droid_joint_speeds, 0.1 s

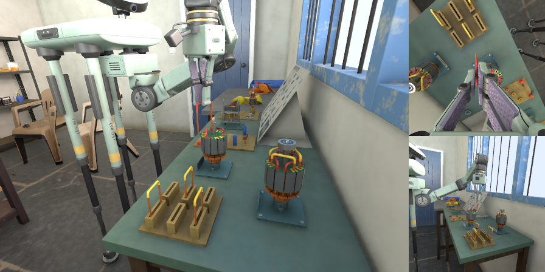R joints -11 113 68 83 65 115 35, 623 -282 248, -4 2 -100, -89 45 4, 3. Torso joints 584. Base. Camera 822 -716 341, -40 84 -37, 91 41 -5

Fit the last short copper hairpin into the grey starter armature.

[-0.49, -0.09, -0.14, 0.38, -0.04, 0.06, 0.66, 1.00, -0.017, 0.000, 0.000, 0.00]
